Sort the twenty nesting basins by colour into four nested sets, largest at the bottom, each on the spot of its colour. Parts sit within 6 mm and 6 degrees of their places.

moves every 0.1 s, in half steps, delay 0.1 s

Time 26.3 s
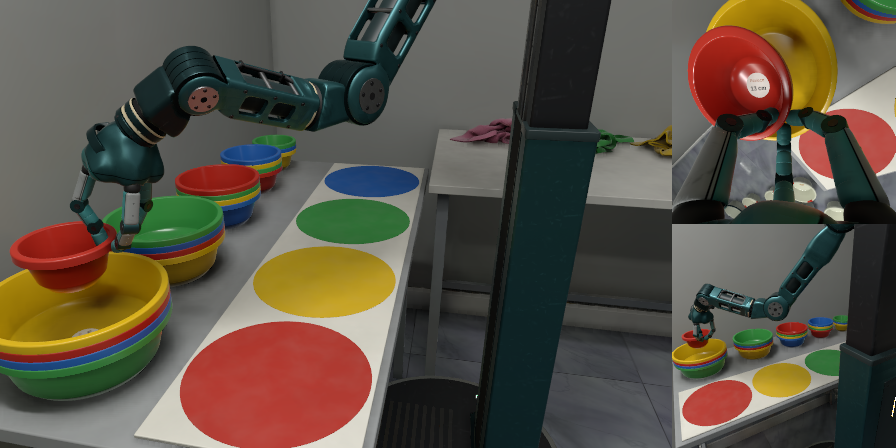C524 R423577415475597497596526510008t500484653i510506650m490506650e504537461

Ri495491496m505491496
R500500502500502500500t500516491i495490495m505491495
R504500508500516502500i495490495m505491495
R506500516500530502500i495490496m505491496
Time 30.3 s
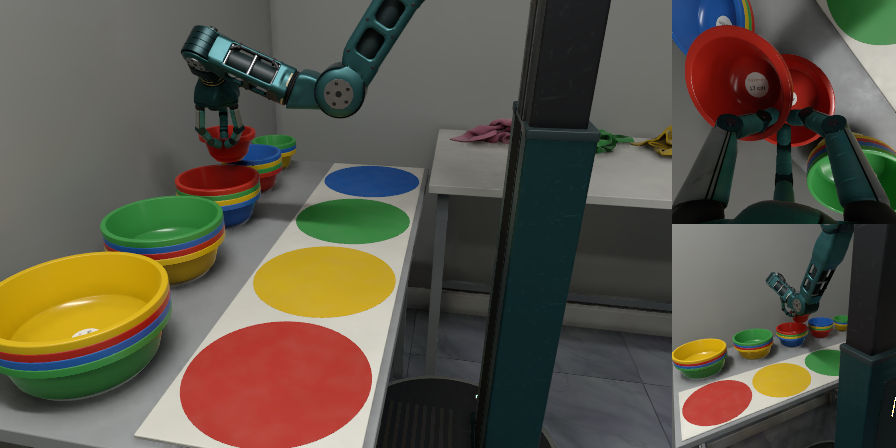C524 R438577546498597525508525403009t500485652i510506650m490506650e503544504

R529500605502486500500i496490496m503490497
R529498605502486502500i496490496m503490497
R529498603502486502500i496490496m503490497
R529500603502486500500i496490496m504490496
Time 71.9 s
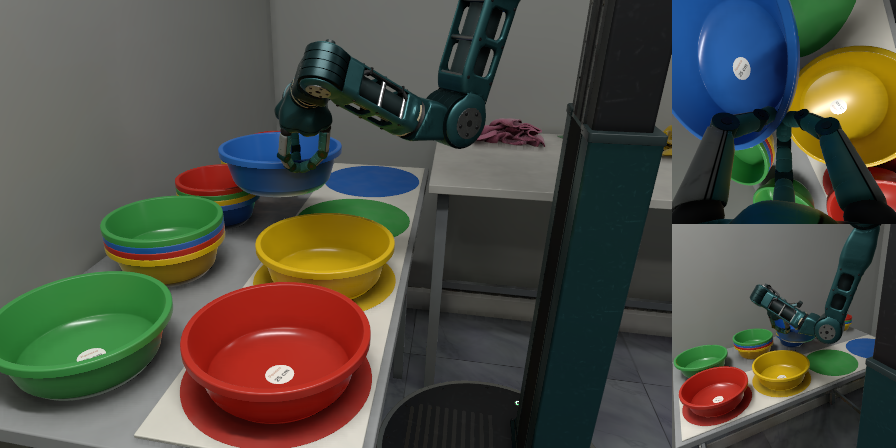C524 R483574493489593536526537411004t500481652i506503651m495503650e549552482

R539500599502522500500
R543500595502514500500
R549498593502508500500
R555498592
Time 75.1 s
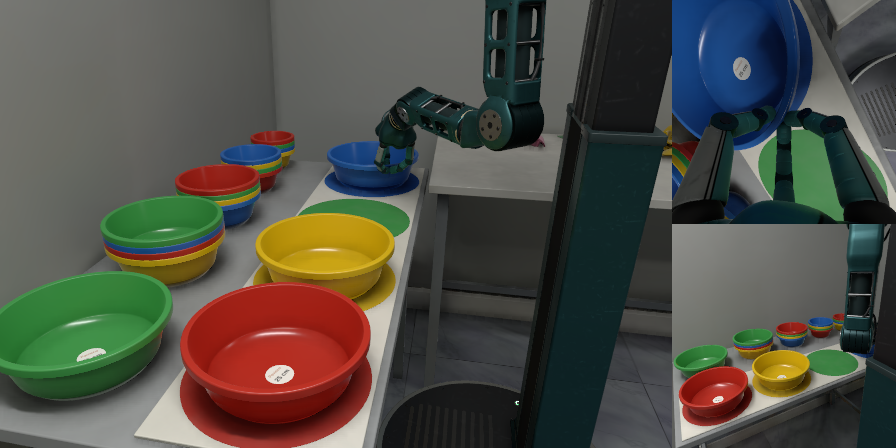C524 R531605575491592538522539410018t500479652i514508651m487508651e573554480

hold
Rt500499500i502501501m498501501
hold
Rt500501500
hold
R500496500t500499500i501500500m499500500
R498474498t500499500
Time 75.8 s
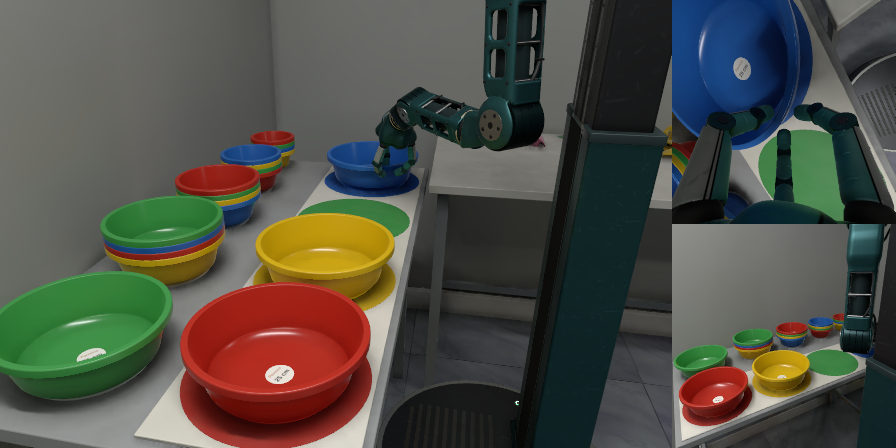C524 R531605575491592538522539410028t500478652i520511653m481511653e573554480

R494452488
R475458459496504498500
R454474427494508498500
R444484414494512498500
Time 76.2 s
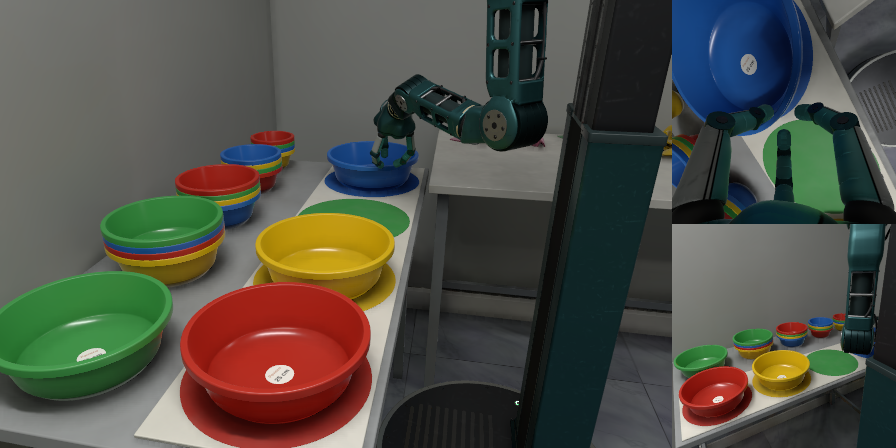C524 R527597569492593536520537409030t500477652i520512653m480512653e576553479

R443492410494518500500
R441496408494520500500
R439496410494520500500
R439498410492520500500
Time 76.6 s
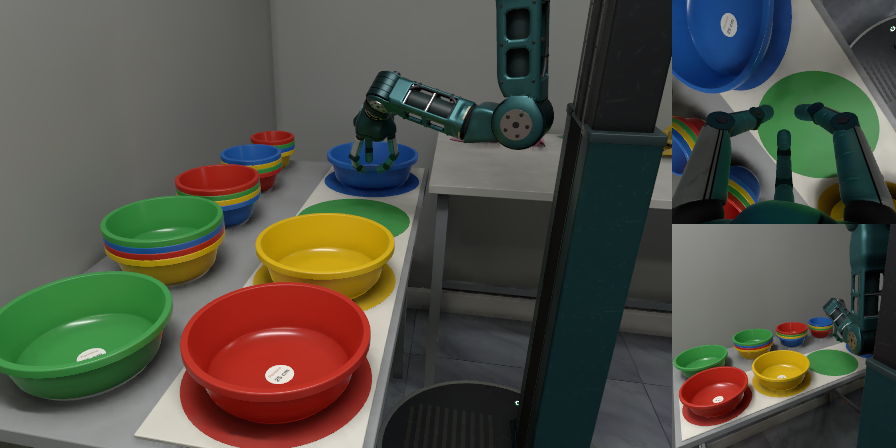C524 R515594549497594534508535407030t500477652i520512653m480512653e577554487

R439500408492520498500
R441502406492518498500
R439500406492516500500
R439500408492512500500
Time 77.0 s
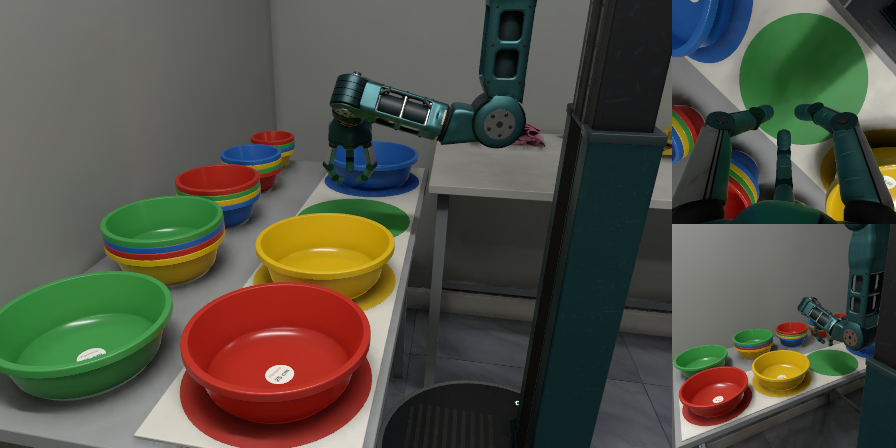C524 R502594528501595531495531405030t500477652i520512653m480512653e564554491

R441500408492504498500
R441500408492492498500
R443502410492480500500
R448502417492472500500
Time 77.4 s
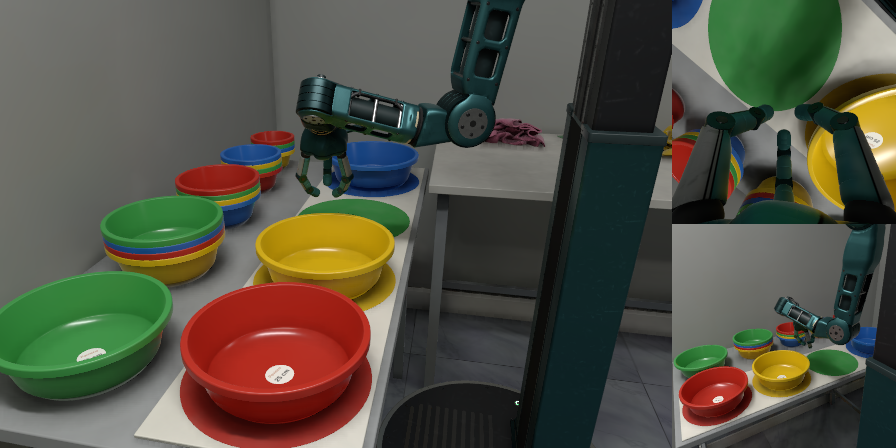C524 R490594508501596527496527404030t500477652i520512653m480512653e552553487

R454500427492466500500
R460500433494464498500
R462500439496462500500
R464500443494462500500
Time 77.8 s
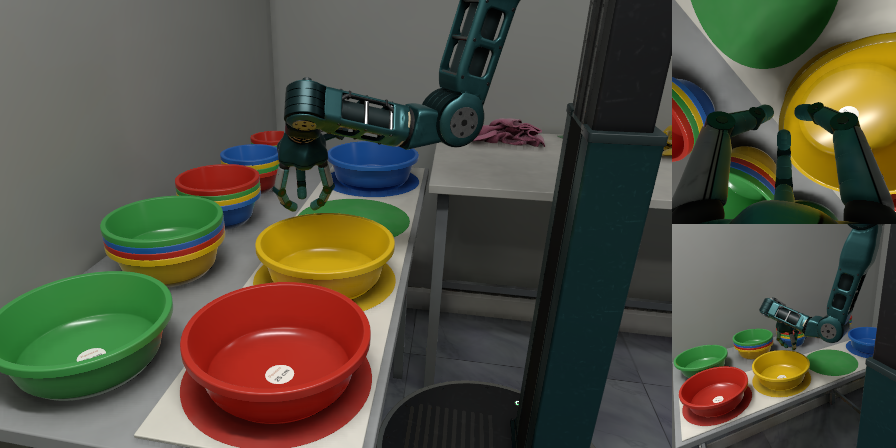C524 R480594492496597523521523405030t500477652i520512653m480512653e547552483

R464498445494464500500
R466500447496464500500
R468500447498462498500
R469500449496462498500
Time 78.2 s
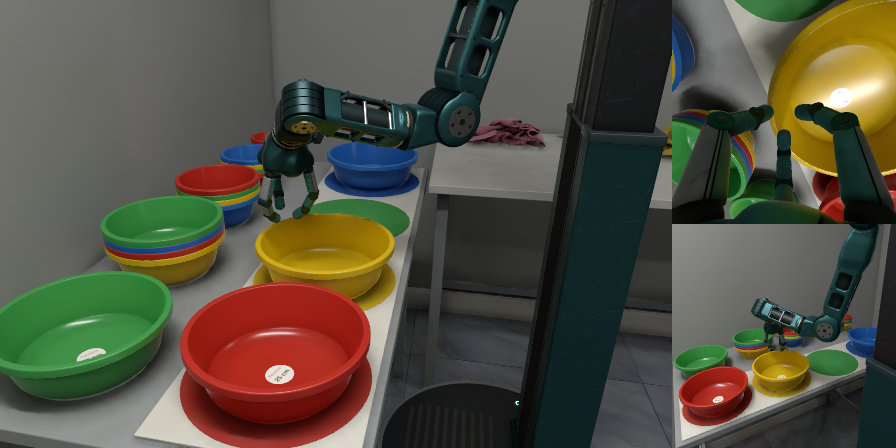C524 R472594480491598518547520414030t500477652i520512653m480512653e545551480

R469500449496464500500
R469500451496464498500
R469498451498464498500
R469500451498464500500
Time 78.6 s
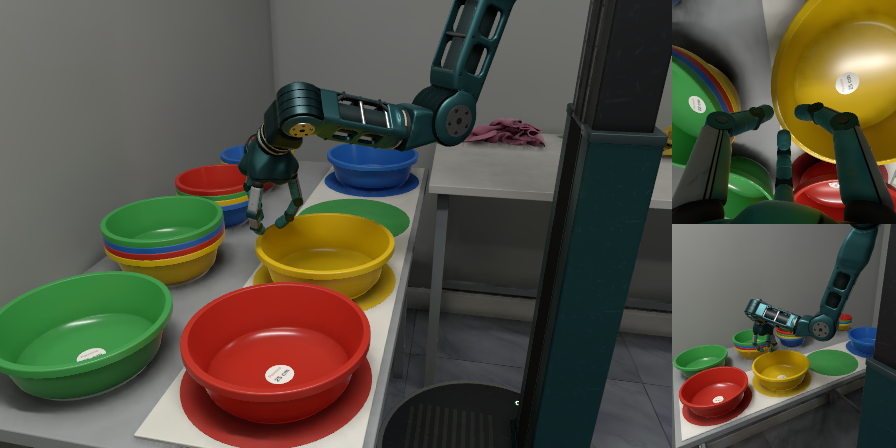C524 R465594468488598513569518430030t500477652i520512653m480512653e542550478

R469500449496462498500
R469500449496462498500
R469500451498464498500
R469500451498464498500
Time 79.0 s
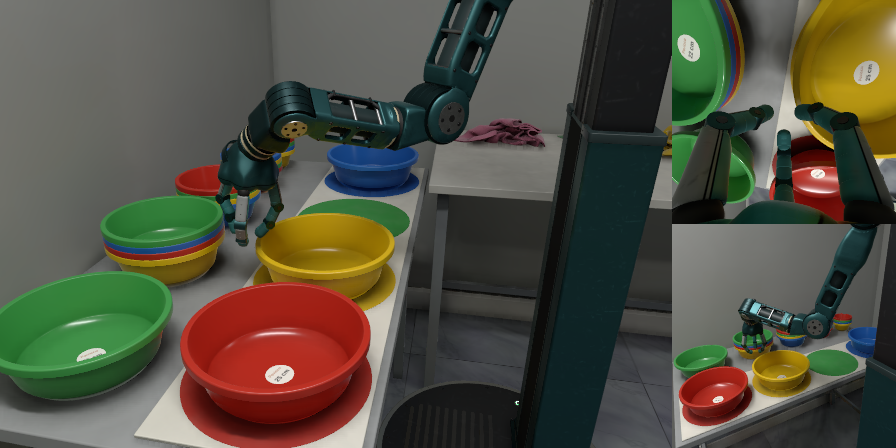C524 R458595457487599508587515452030t500477652i520512653m480512653e538548475

R469502451498464498500
R469502451498464498500
R469500451498464498500
R469502451498464498500
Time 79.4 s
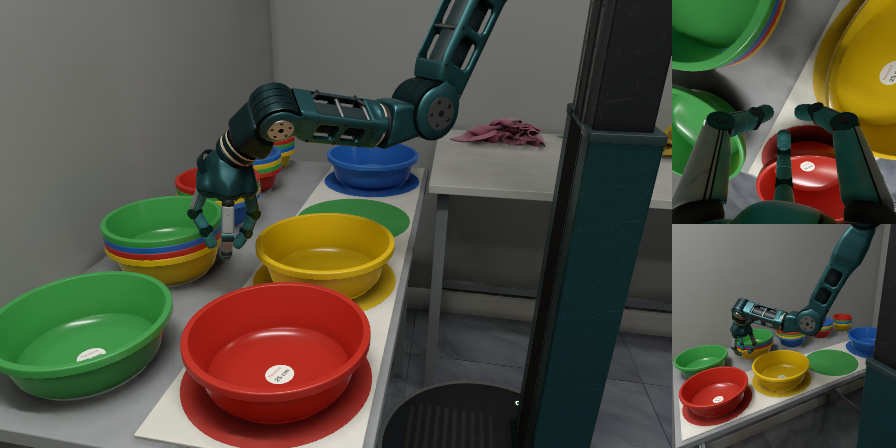C524 R452595447487599504596513475030t500477652i520512653m480512653e533545472

R469502449498464498500
R469502449498464498500
R469504451498462498500
R469506451500464498500
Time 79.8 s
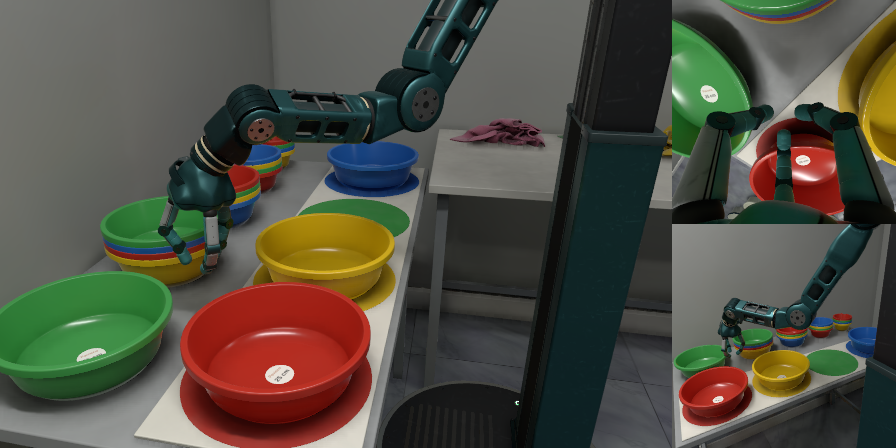C524 R444596434489599500599511506030t500477652i520512653m480512653e524539467

R469506453500466498500
R475508463498472498500
R483510474498480498500
R492506488500488500500
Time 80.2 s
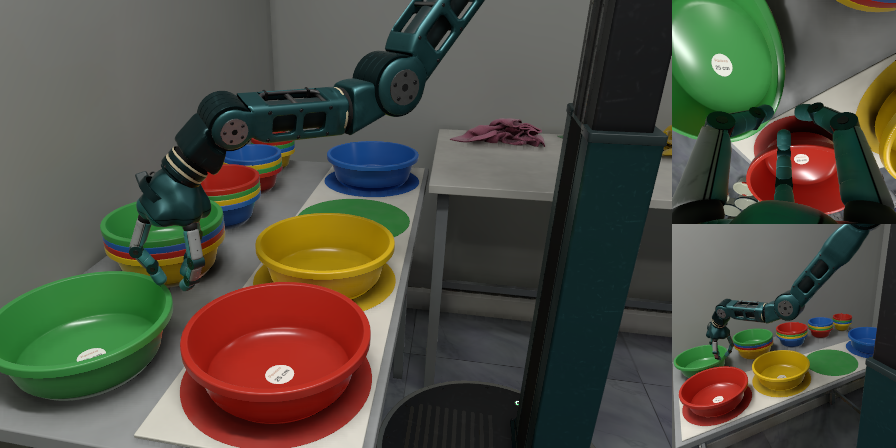C524 R438597426491600498596509527030t500477652i520512653m480512653e518533463

hold
hold
R502514500
R500530500t500503500i497498500m503498500
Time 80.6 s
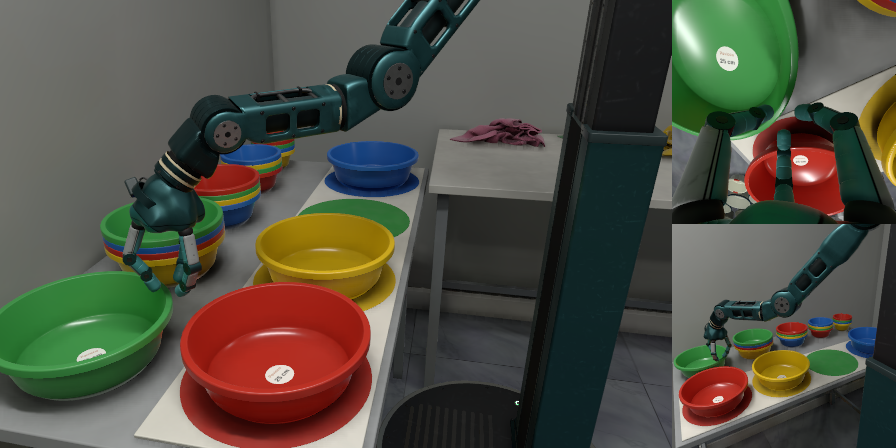C524 R437598424492600497594509532030t500477652i520512653m480512653e516531462

R498532500t500505500i495497500m505497500
R500528500t500505500
R500518500t500505500i495497500m505497500
R500508500t500499500i495497500m505497500
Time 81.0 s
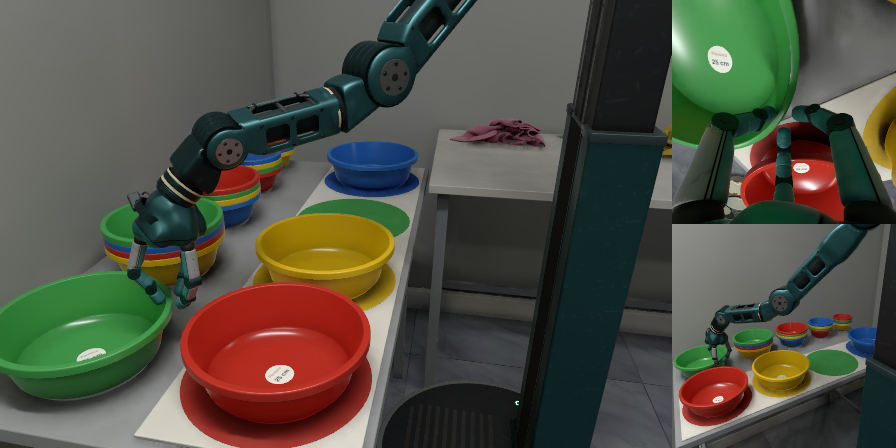C524 R437605424492600498594508532020t500482652i516509653m484509653e514529461

R500502500t500498500i495497500m505497500
Ri500500499m505497499
Rm505497500
Rm505497500
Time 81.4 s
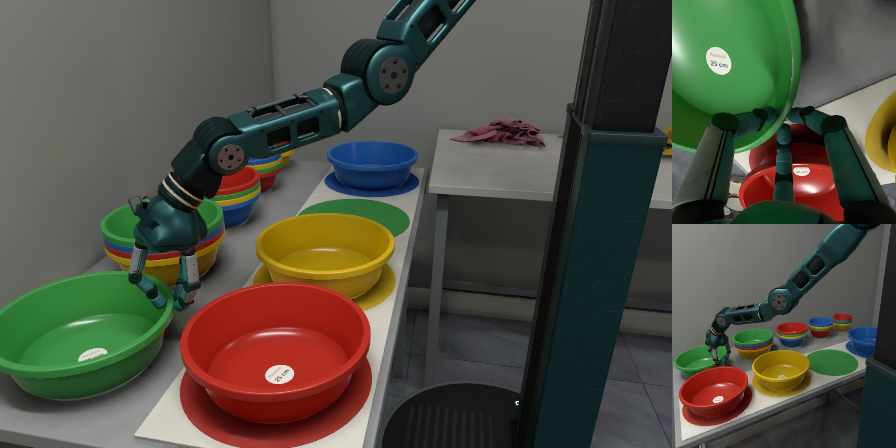C524 R437605424492600498594509532014t500480653i513507653m490506653e514529461

Rt500506498i492495497m507496496
Rt500518491i477487486m520489484
Rt500528483i468481474m530483472
Rt500530481i471483475m529483472
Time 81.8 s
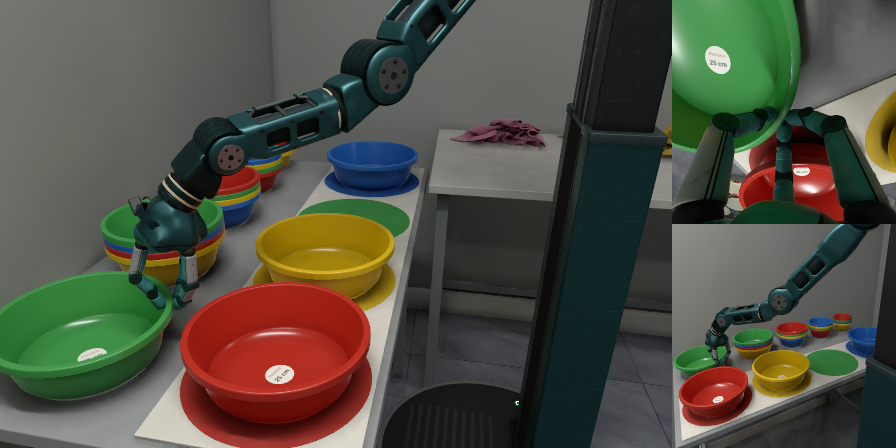C524 R437605424492600498594509532005t500481652i507504650m495503650e514529461

R500498500i473484476m528483474
R502488500498500506500i474484477m527483475
R502474500494500514500i474484477
R504460500493500520500i474484477m527483475
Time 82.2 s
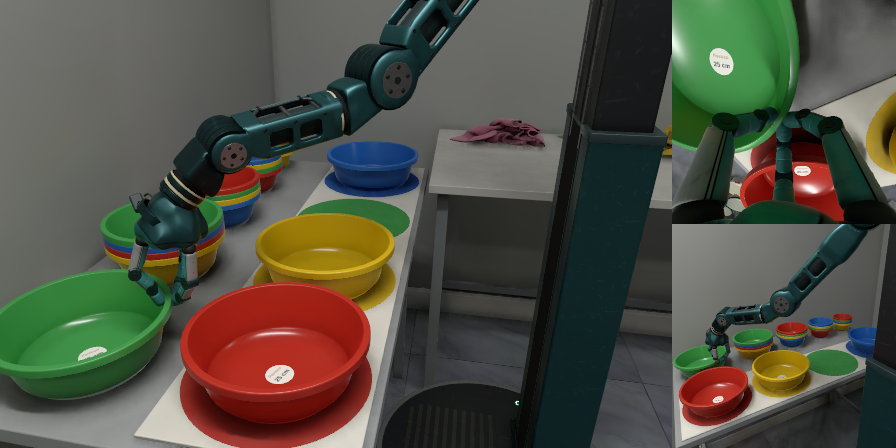C524 R437603424486599496594514532004t500482652i506504649m495503650e518534463

R504452502493500524500i472484475m526483476
R502452502493500524500m526483476
R502456500493500522500m528484474
R502468500494500516500
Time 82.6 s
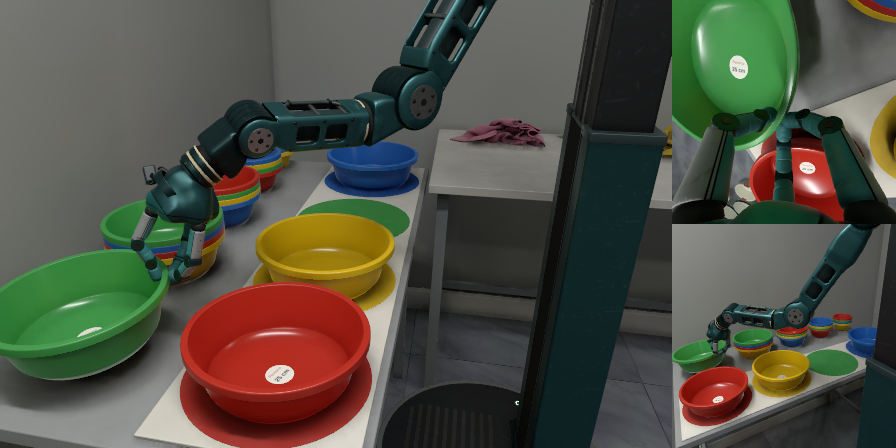C524 R437592424469595490590532530003t500482652i506503648m495503649e528542468

R500480502496500512500
R500490502
R500496500
hold
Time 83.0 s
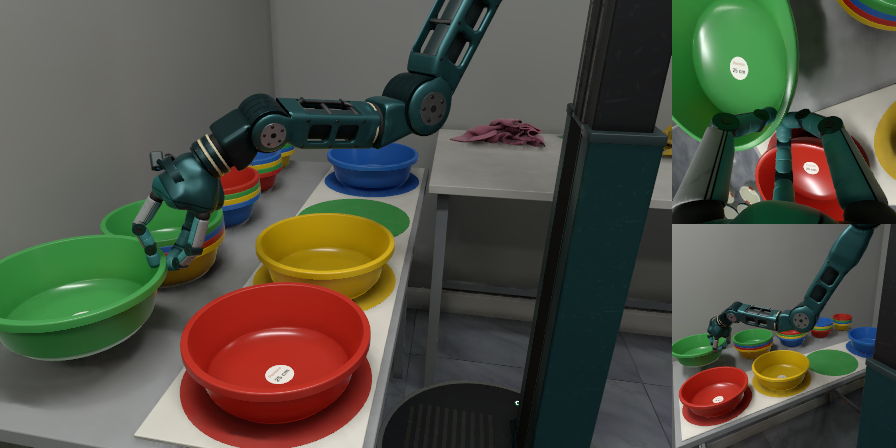C524 R437590424465593489588537530003t500482652i506503648m496503649e530543469

hold
R504474502498502502500
R510450506498504502500
R526434517500508500500
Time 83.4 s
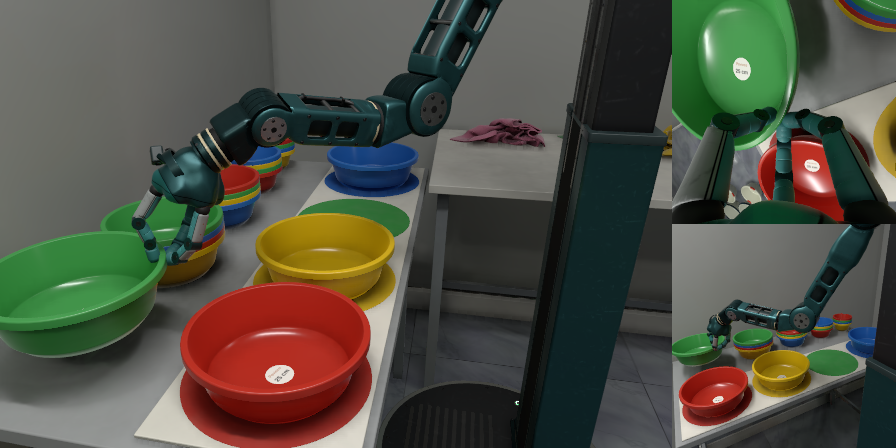C524 R438584425464593488588538528003t500482652i506503648m496503649e531544470

R543430531500514500500
R561440544500520500500t500529482
R576458556500526498500
R582478560502532498500
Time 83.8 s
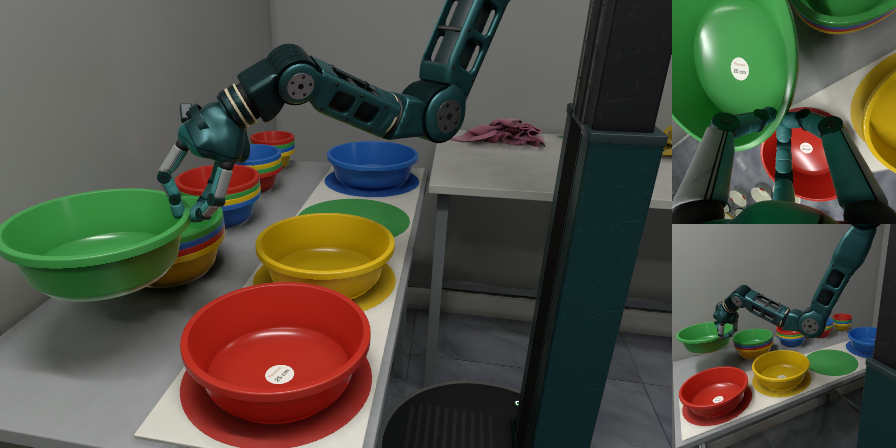C524 R451572434464593493592537515003t500482652i506503648m496503649e540548474

R582490562502534498500
R582496560500536498500
R580500558500536498500
R576502558502536496500
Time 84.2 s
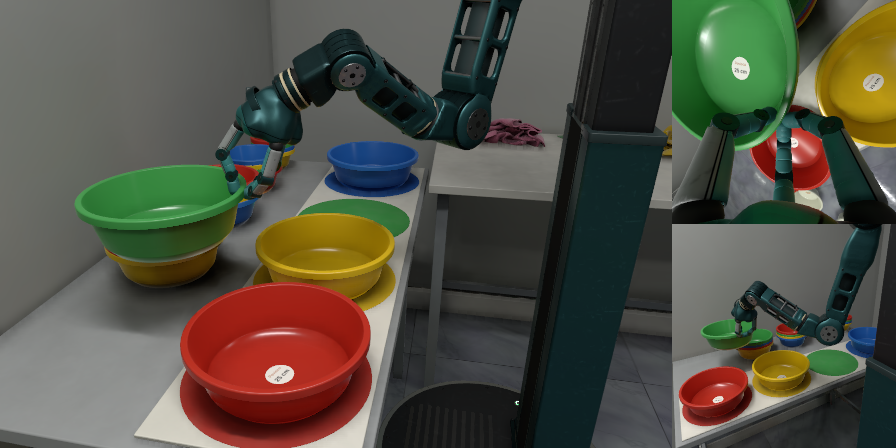C524 R469570447464593502593536491003t500482652i506503648m496503649e553552480

R572502558502536496500
R568500558502536498500
R566500558500538498500
R564500558500538498500
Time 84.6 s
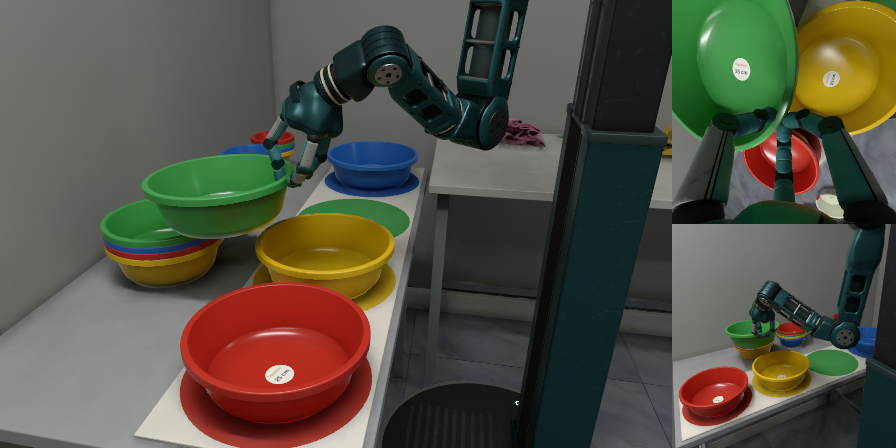C524 R484570460468594511588534465003t500482652i506503648m496503649e561554486

R560502560502536498500
R556502560502536498500
R554500561500536498500
R552500561500536498500
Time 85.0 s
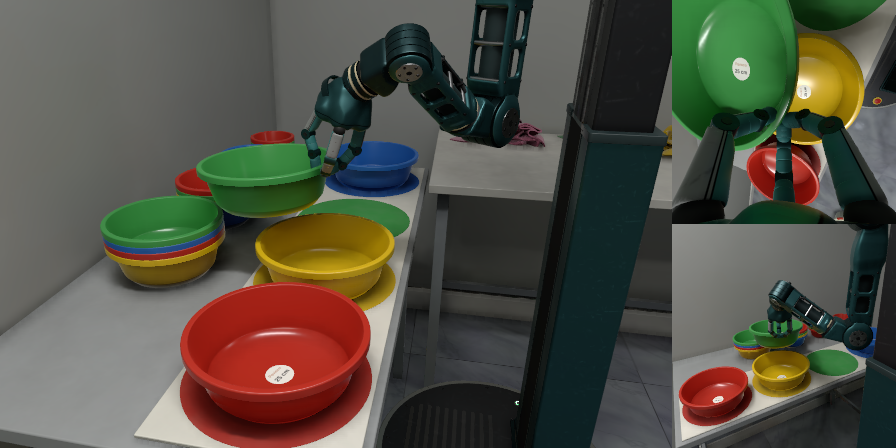C524 R497570473473595518576532443003t500482652i506503648m496503649e568554491

R550502563500538498500
R546504565500538498500
R542506563500536498500
R536512561502536498500
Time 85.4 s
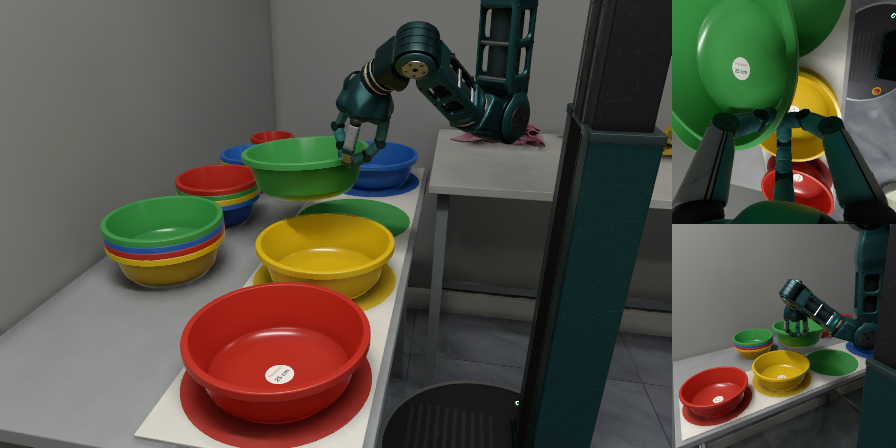C524 R507571487481595523557530424003t500482652i506503648m496503649e574554496

R532520559502536498500
R530532559500534498500
R528546557500534500500
R521566551500530500500
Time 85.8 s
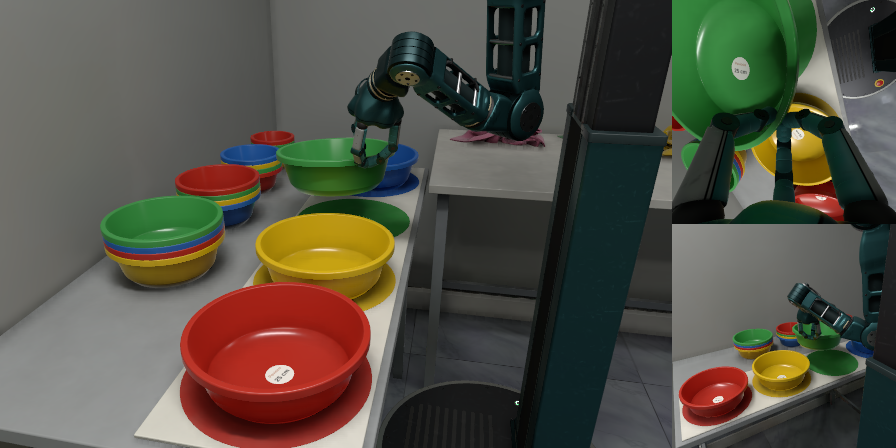C524 R513577499488596526538529412003t500482652i506503648m496503649e579553498

R517580544502522500500
R511578528502514500500
R504568512500508500500
R500550502
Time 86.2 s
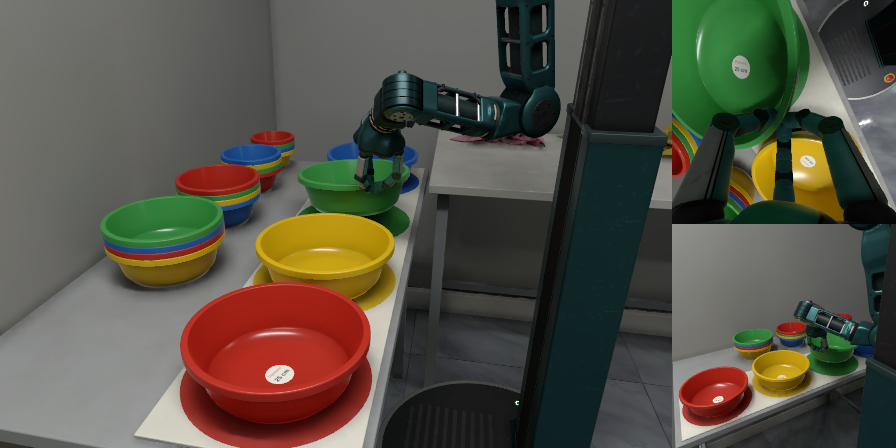C524 R517595507493596527524528407003t500482652i506503648m496503649e586552498

R500532500
R500516500
hold
hold
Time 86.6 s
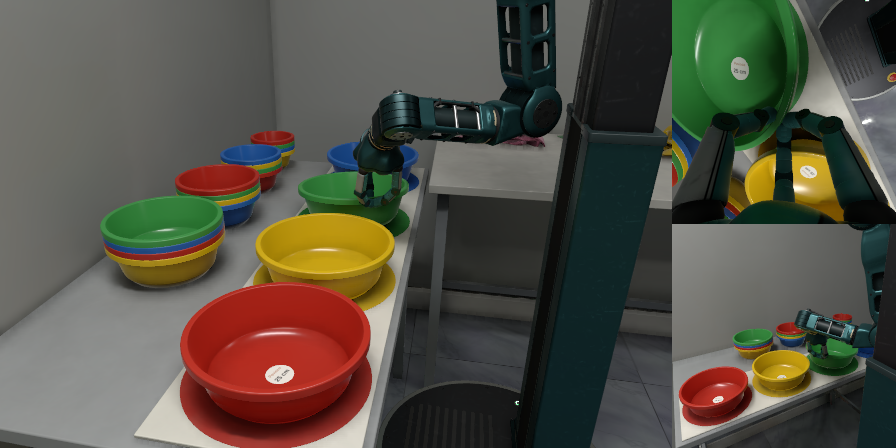C524 R517600507493596527524528407003t500482652i506503648m496503649e587552498

R500498500502500500500
hold
R500500500
R502508500
R502518498
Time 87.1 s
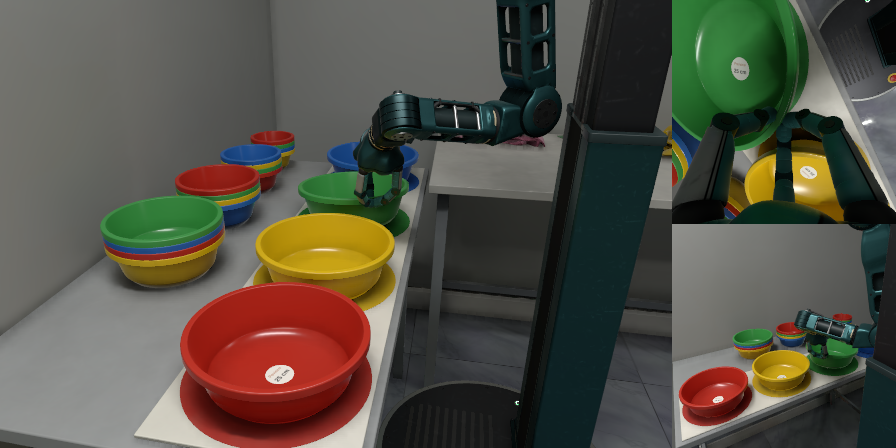C524 R517600507493596528524529407003t500482652i506503648m496503649e587552498

R502518498
R500516500t500522488i478487483m522487482
R500512500t500508497i492495495m508495495
R500506500t500499500i500500501m500500501
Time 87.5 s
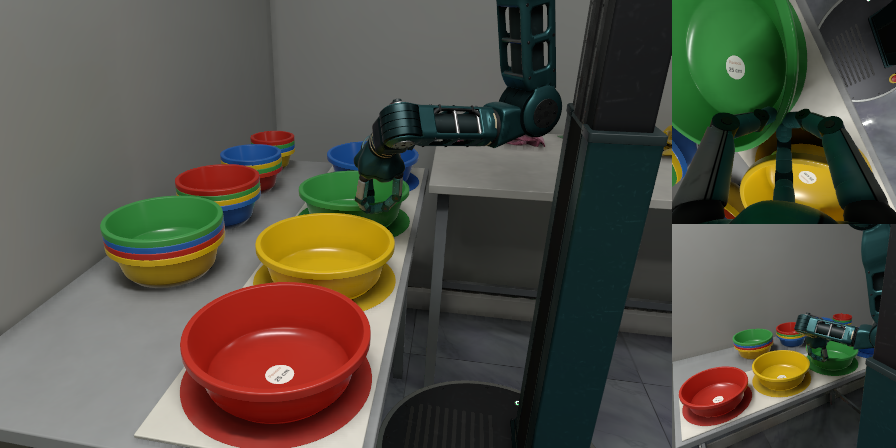C524 R517604507493596528524529407004t500482652i506503649m495503649e587552498

Rt500499500i501500500m499500500
Rt500499499i501501499m499501499
Rt500499499i501501499m499501499
Rt500497499i505503500m495503500
Rt500496500i508505502m490506502
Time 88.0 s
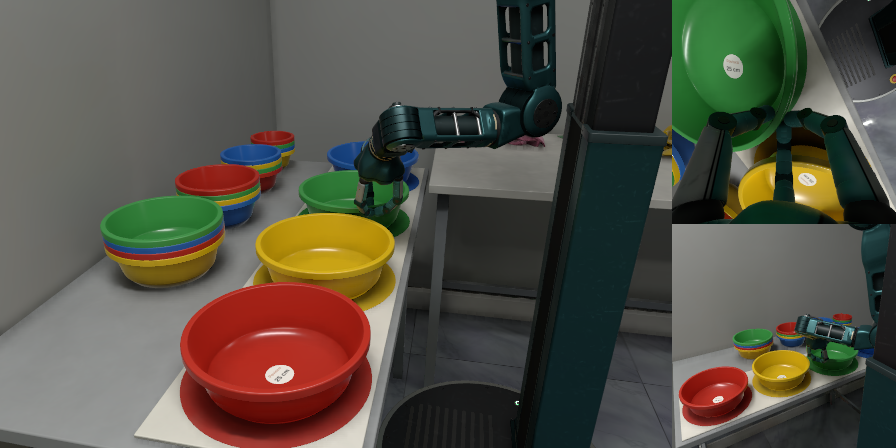C524 R517605507493596528524529407010t500478652i509505649m493504649e587552498

Ri508505503m489506503
Rt500500501i506504502
Rt500503500i504502501
R500496500t500502500i503502501m497502500
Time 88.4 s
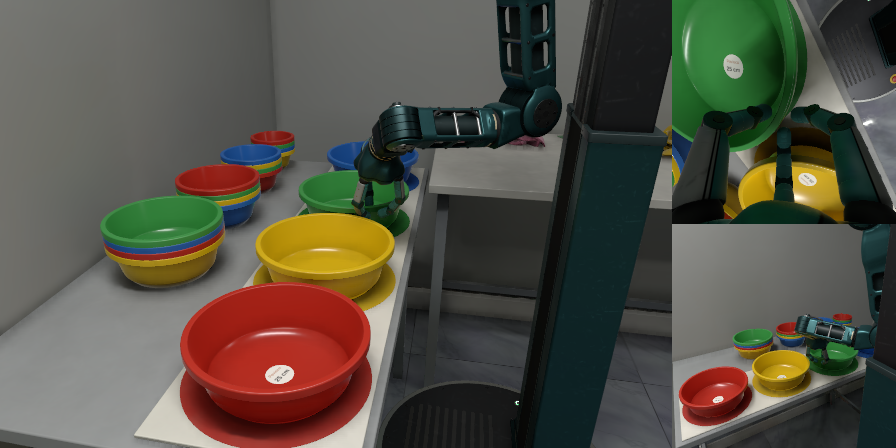C524 R517605507493596528524529407027t500475653i517510651m482510652e587552498

R500472500m498501500
R494448498i502501501
R468438483498496500500
R439440468496494498500
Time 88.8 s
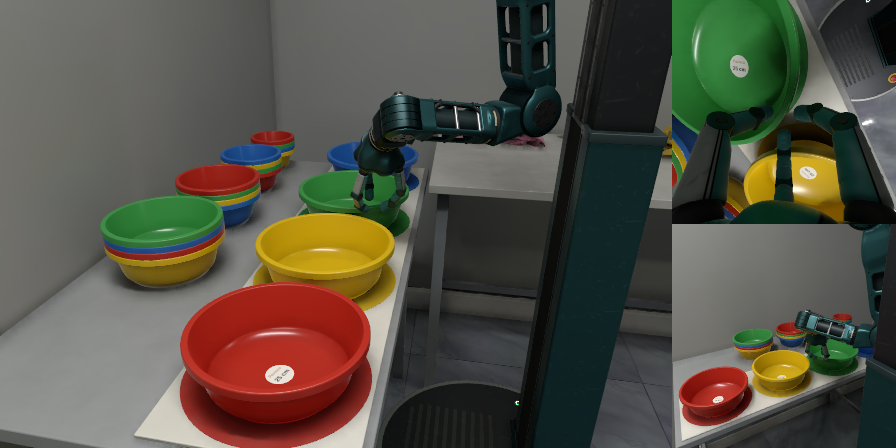C524 R516597507493596528524529407029t500477652i520511652m480511652e584552497

R419456456494490498500
R407472449494488498500
R404484447494486496500
R406488447494484498500
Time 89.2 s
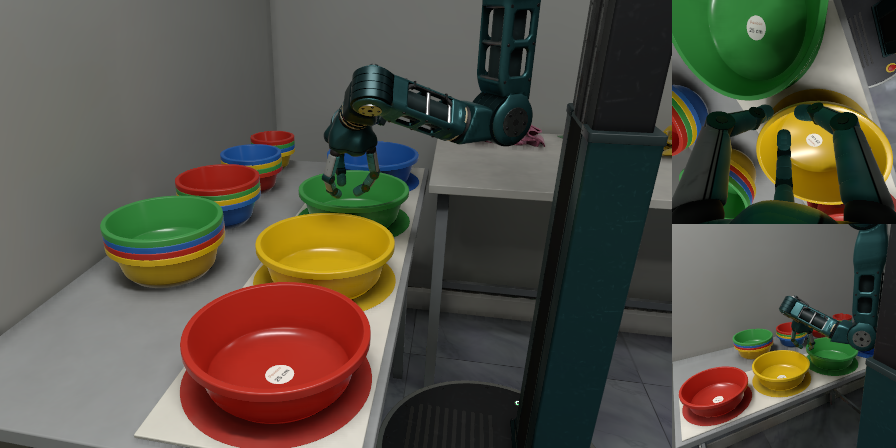C524 R497588496492597523532525408030t500477652i520512653m480511652e564554489

R405492449494484498500
R404496447492484498500
R404498447492484498500
R404500447492482498500
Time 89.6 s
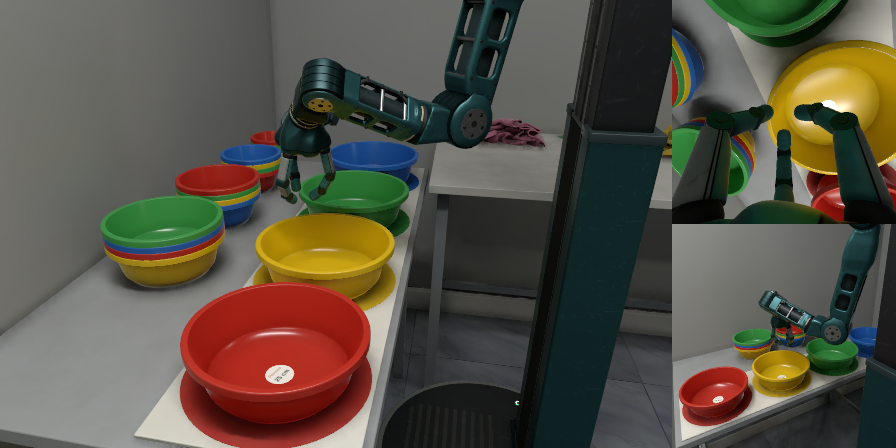C524 R476587484492598517543519412030t500477652i520512653m480511652e545551482

R404500447492482498500
R405500449494482498500
R405502449494482498500
R407504449494484498500
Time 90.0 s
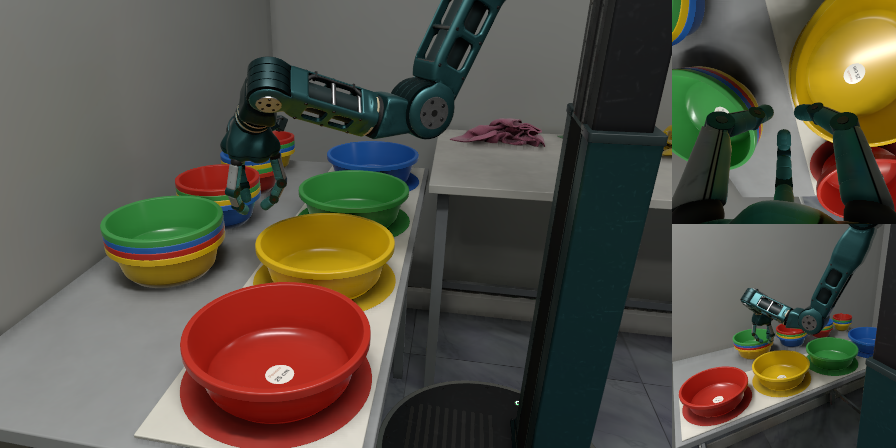C524 R455587473493599512555514418030t500477652i520512653m480511652e527543474

R417506454494486498500
R433508462494488498500
R453510475496490500500
R472510485
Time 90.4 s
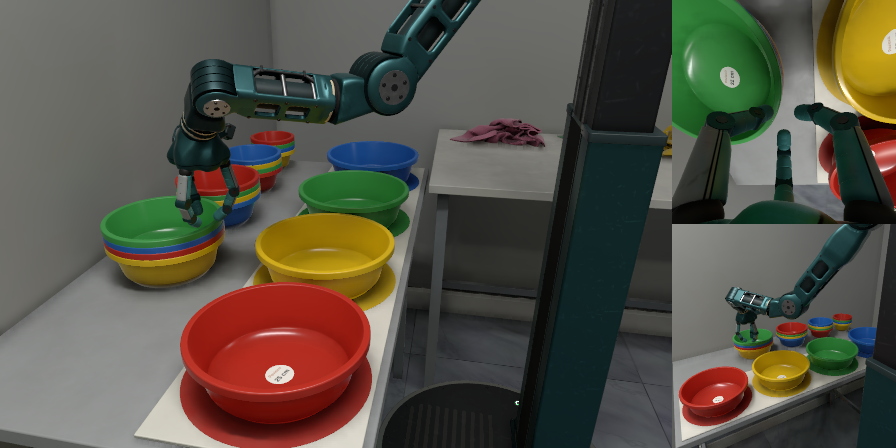C524 R438589463495600508564509424030t500477652i520512653m480511652e513532469

R488508492498498502500
hold
hold
hold
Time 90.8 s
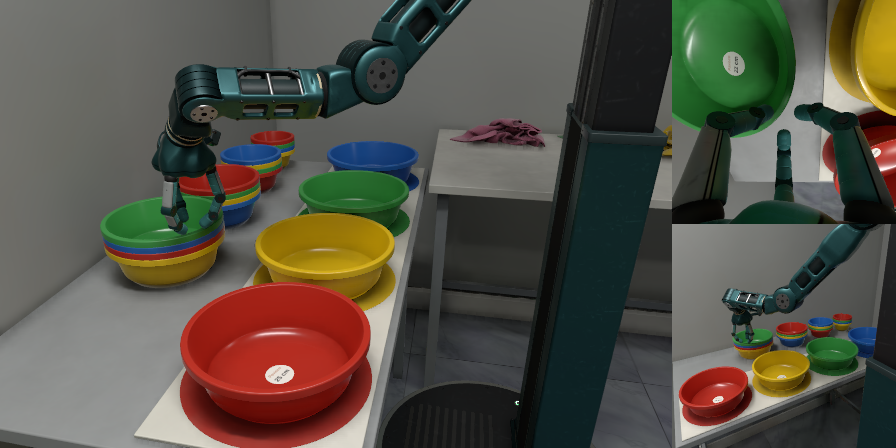C524 R436590462494600507565509425030t500477652i520512653m480511652e512531469

R500514500
R500528500t500503500i497499500m502499500
R500532500t500505500i496497500m504498500
R500528500t500505500i495497500
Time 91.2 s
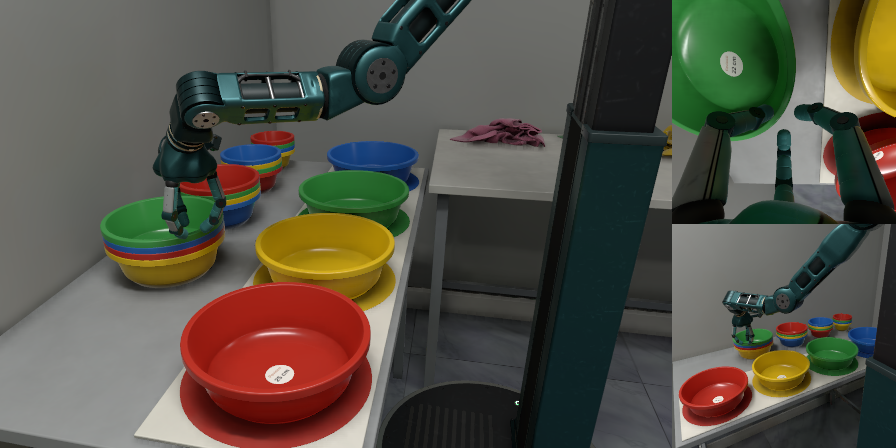C524 R436594462494600507565509425027t500478652i519511653m481511652e511530468

R500518500t500505500i495497500m504498500
R500508500t500499500i495497500m504498500
R500504500t500499500i495497500m504498500
Ri495497500m504498500
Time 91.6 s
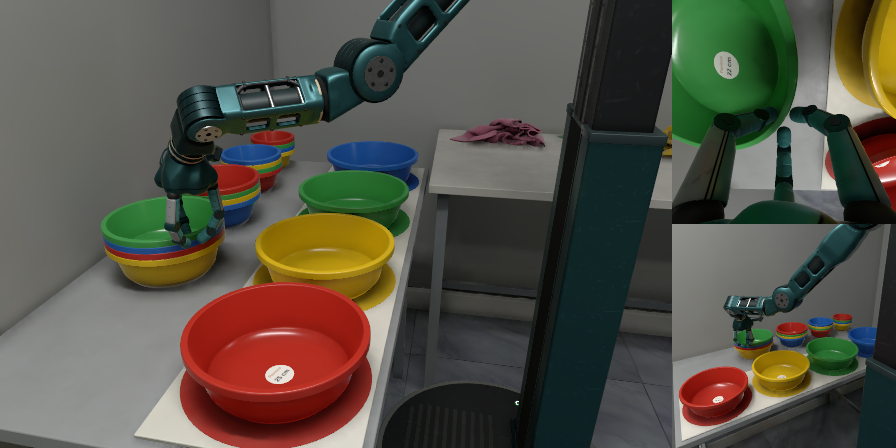C524 R435597462494600507565509425017t500481653i513508653m486508652e511530468

Ri495497500m504498500
Ri495497500m504498500
Ri499499499m504498500
Rm504497500
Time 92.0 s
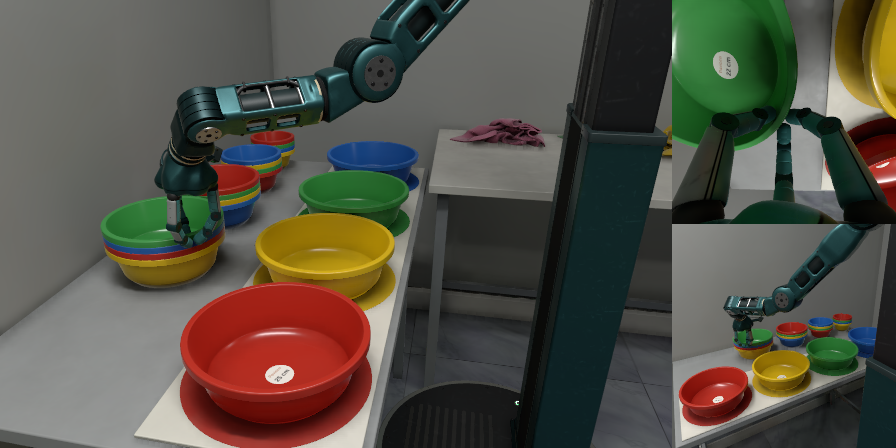C524 R435597462494600507565509425011t500480653i508505654m490506653e511530468

Rm504497500
R500498500t500502499i498499499m501499499
R500492500t500506497i493496496m505497496
R500486500t500510496i489493494m510494493
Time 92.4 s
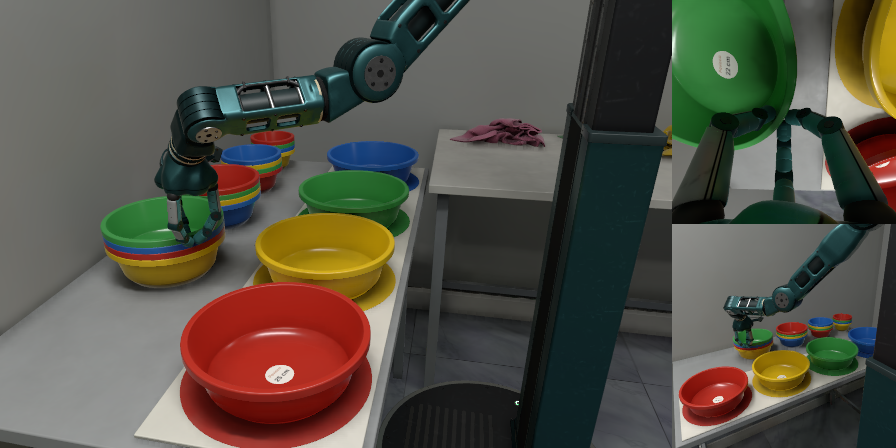C524 R435597462494600507565509425009t500480653i508505652m492504653e511530468

Rt500512495i487492492m513492492
R502496500m512493492
hold
Rm511493493
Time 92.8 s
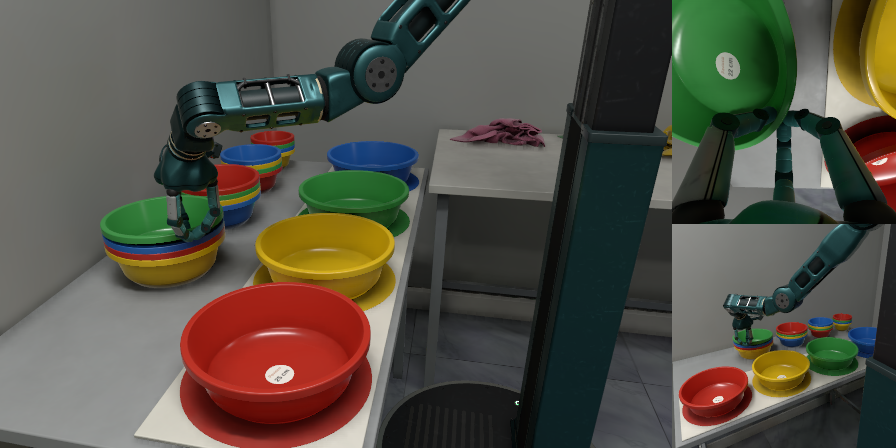C524 R436595462494600507565509425006t500481652i506504651m494504651e511530468

R500496500t500514493i485491490m515491490
R500482500506500504500t500523487i475485479m525485479
R502466500512500510500t500530482i470482472m530482472
R502450498518500515500t500531481m529483473
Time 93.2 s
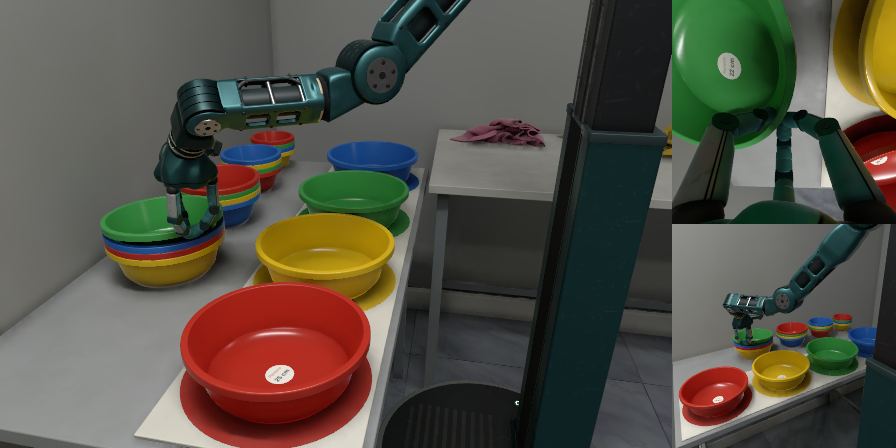C524 R435593462492599510565513425002t500481652i504502650m496502650e513531468

R502440498523500519500i471482473m528483473
R502438498523500519500i471483473m530483471
R502446498518500515500t500530481
R502460500512500510500
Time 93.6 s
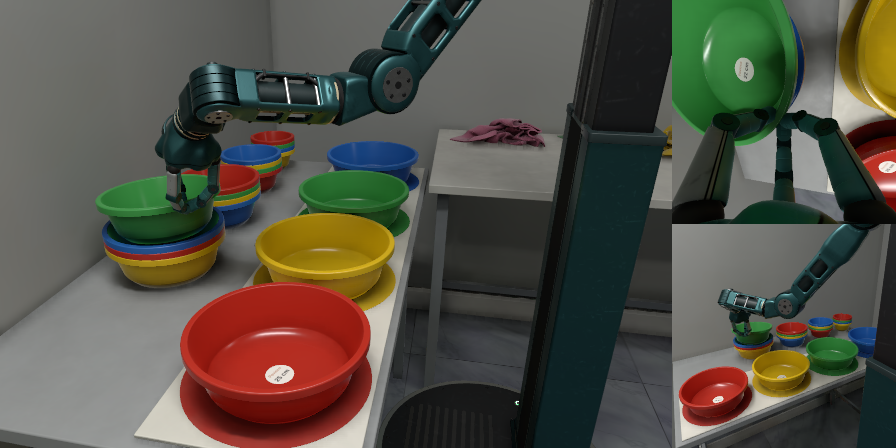C524 R436580462478595524562533428001t500481652i503502649m496502650e518534465

R502474500506500504500
R500486500
hold
hold
